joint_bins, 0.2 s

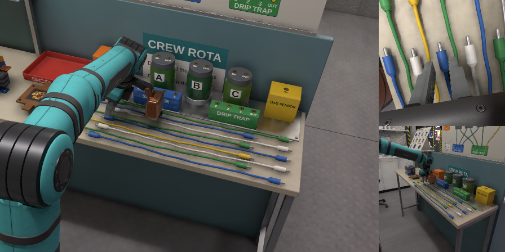R joints -17 13 94 19 71 89, 738 273 47, -6 30 -95, 98 20 0, 20. Camera -41 -331 860, 69 29 -67, 45 -89 7

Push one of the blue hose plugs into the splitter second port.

128 129 132 129 123 126 46
